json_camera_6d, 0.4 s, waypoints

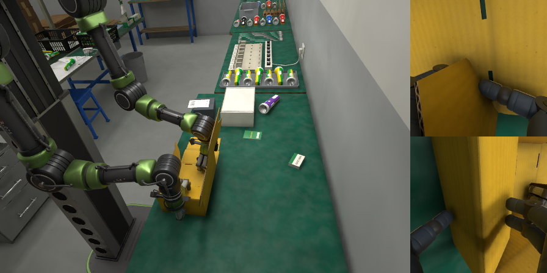R -73 228 902, 17 28 94, 6 -96 27, 64, tips 0 -41 143, 12 40 142, -12 40 142. L 2 139 1094, -10 89 45, 43 -37 82, 1, tips 0 8 126, 12 -17 133, -12 -3 127. Base. Camera 796, -11 -77 -63
{"right": {"position": [-0.073, 0.228, 0.902], "rotation": [-0.983, -0.012, 0.185, 0.063, -0.961, 0.271], "gripper": 0.064, "thumb": [0.000, -0.041, 0.143], "index": [0.012, 0.040, 0.142], "middle": [-0.012, 0.040, 0.142]}, "left": {"position": [0.002, 0.139, 1.094], "rotation": [-0.898, -0.276, 0.342, 0.428, -0.372, 0.824], "gripper": 0.001, "thumb": [0.000, 0.008, 0.126], "index": [0.012, -0.017, 0.133], "middle": [-0.012, -0.003, 0.127]}, "base": [0.000, 0.000, 0.000]}

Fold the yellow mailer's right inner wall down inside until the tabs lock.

{"right": {"position": [-0.071, 0.230, 0.904], "rotation": [-0.982, -0.012, 0.187, 0.067, -0.955, 0.288], "gripper": 0.066, "thumb": [0.000, -0.042, 0.141], "index": [0.012, 0.042, 0.143], "middle": [-0.012, 0.041, 0.143]}, "left": {"position": [0.001, 0.148, 1.096], "rotation": [-0.893, -0.290, 0.344, 0.436, -0.367, 0.822], "gripper": 0.000, "thumb": [0.000, 0.002, 0.124], "index": [0.012, -0.002, 0.126], "middle": [-0.012, -0.002, 0.127]}, "base": [0.000, 0.000, 0.000]}
